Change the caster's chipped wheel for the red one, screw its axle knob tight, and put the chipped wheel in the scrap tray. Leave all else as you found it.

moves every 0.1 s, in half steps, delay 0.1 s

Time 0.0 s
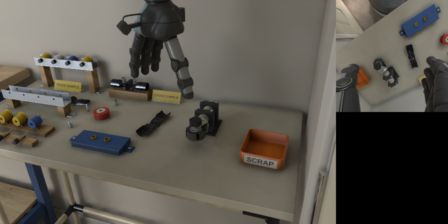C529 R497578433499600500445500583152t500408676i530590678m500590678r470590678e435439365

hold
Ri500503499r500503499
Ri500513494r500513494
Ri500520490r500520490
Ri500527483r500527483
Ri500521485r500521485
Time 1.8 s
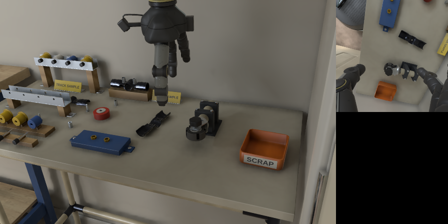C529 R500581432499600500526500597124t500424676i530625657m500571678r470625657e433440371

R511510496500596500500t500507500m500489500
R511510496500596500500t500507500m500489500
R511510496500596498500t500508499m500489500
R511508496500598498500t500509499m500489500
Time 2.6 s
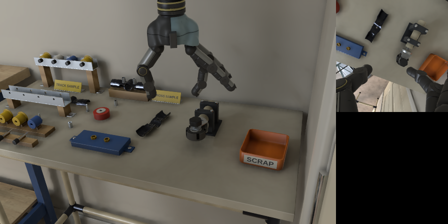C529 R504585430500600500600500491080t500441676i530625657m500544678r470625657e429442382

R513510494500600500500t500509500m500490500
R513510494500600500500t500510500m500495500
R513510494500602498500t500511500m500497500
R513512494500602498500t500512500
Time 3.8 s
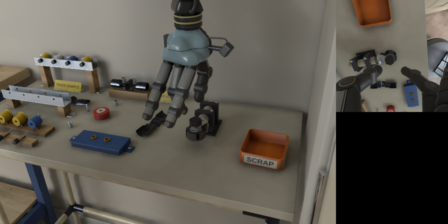C529 R513591427500600500433500426044t500465676i530622659m500532678r470622659e423452405

R507506497498558500500i500503497r500503497
R505504497498536500500i500503497r500503497
R502502498500516500500i500505496r500505496
Ri500503497r500503497
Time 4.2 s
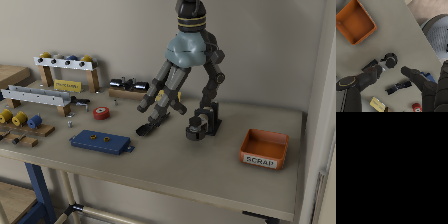C529 R514593427500600500410500456044t500465676i530620661m500532678r470620661e422456411

hold
Ri500505496r500505496
R500504502i500503497r500503497
R501520504
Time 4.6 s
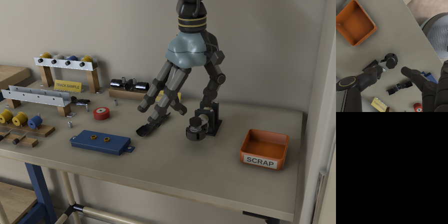C529 R515593426500600500410500457044t500465676i530621660m500532678r470621660e422456411

R501536506i500505496r500505496
R501544506500498498500i500503497r500503497
R501540504i500505496r500505496
R500532502i500505496r500505496
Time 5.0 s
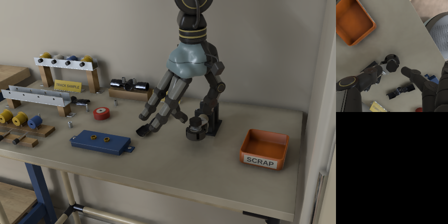C529 R515600428500600500410500456044t500465676i530621661m500532678r470621661e424459414

R500526502
Ri500502498r500502498
hold
hold
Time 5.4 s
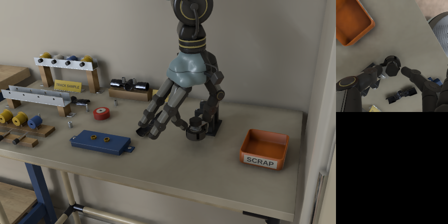C529 R515604428500600500410500456044t500465676i530625657m500532678r470625657e426462415

hold
Rt500502500m500498500
Rt500505500m500494500
Rt500509500m500491500
Rt500510500m500495500
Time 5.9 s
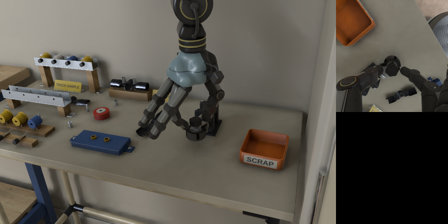C529 R515604428500600500410501456038t500468676i530625657m500529678r470625657e426461415

Rt500504500m500495500
Rm500495500
Rt500505498i500498502m500490497r500498502
Rt500514495i500493506m500478491r500494505
Rt500522491i500493506m500467484r500493506
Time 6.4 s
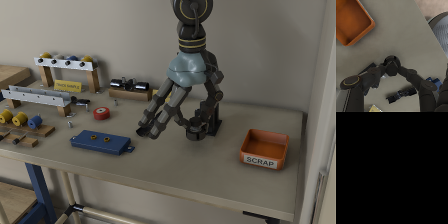C529 R515604428500600500410500456027t500474676i530624658m500523678r470624658e426461415

Ri500492506r500492506
R500500500500488500500t500522492i500492506m500467485r500492506
R500498500500452500500i500492506r500492506
R500498500498418502500i500492505r500492505
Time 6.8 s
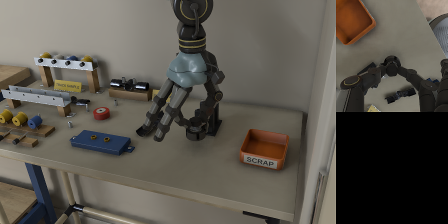C529 R515604428500600500413500450024t500475675i530614666m500523677r470614666e426461415

R500498500498400502500i500492505r500492505
R502498500500396500500i500492505r500492505
R500500500502396500500i500492505r500492505
R500500500500396500500
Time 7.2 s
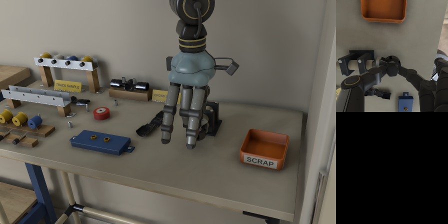C529 R515604428500600500466500406024t500476675i530604672m500523678r470604672e431458408

R502500500500394502500
R502500500500394502500
R502500500500396500500
R502500502500396500500
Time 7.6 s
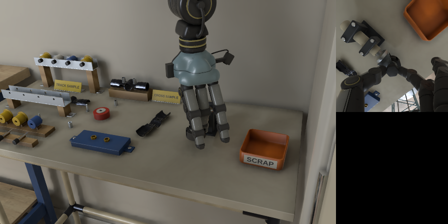C529 R515604428500600499540499408024t500476675i530600675m500523678r470600675e437455399

R502500502500396500500
R502500502500396502500
R502500502500396502500
R502500502500396502500
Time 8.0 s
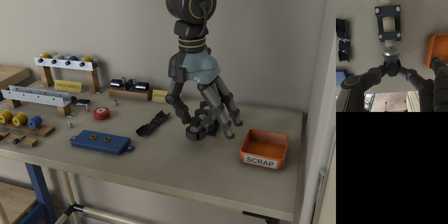C529 R515604427500600499592499460024t500476675i530599675m500523678r470600675e442453391

R501500504502396500500
R501500504502396500500
R501500504500394500500
R501500504500394502500
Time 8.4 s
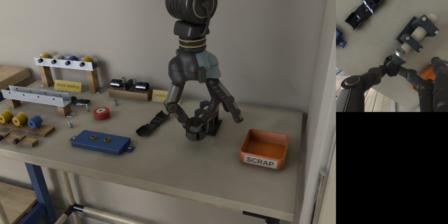C529 R515604427500600500594500533024t500475675i530599675m500523678r470600675e447452383

R499500504500396502500
R499500504500396500500
R499500504500396500500
R499500504500396502500
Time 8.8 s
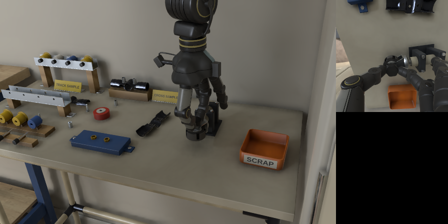C529 R515604427501600500546500589024t500475675i530599675m500523678r470600675e452453375

R499500504500396502500
R499500504500396500500
R497500504500396500500
R499500504500396502500
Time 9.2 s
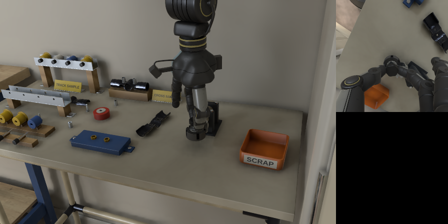C529 R515604428501600500473500596024t500475676i530599675m500522678r470600675e458454367

R500500502500396502500
R500500502500396500500
R500500502500396500500
R500500502500394500500
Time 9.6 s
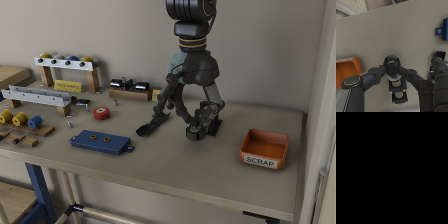C529 R515604428501600500415501552024t500475675i530599675m500523678r470600675e464457359

R500500502500396500500
R500500502500398500500
R500500502498400500500
R502500502500400500500
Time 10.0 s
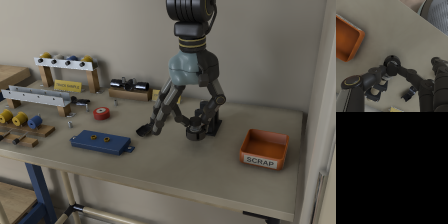C529 R515604428500600500402500481024t500475675i530599675m500523678r470600675e469461350

R502500502500402500500e534532455
R502500502500428500500
R502500502500466500500
Rt500519492m500467485r500499500
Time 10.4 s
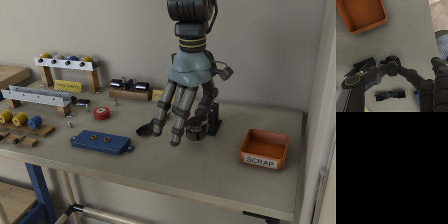C529 R515604428500600500429500429024t500476675i530599675m500524678r470600675e476466343

hold
R500500500500500500500
Rm500467485r500497501
hold
hold
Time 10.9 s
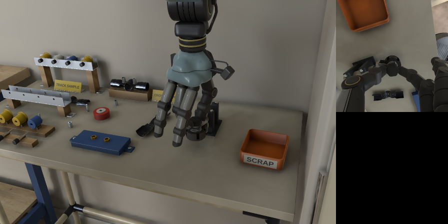C529 R515604428500600500431500428024t500476675i530599675m500524678r470597675e476467342

hold
R500500500500500500500
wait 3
R500500500500508500500t500511496m500480493r500499500
R502500502500512500500t500502499m500496499r500499500
